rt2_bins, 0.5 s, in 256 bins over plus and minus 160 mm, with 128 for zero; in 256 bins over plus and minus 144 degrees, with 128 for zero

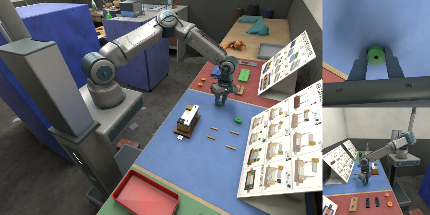R 364 -495 18, 0 -1 -100, -66 76 -1, 29. Base. Camera -372 -514 588, 67 35 -66, 42 -90 -5

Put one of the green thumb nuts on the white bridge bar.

0 117 134 153 128 128 131 220 128 128 128
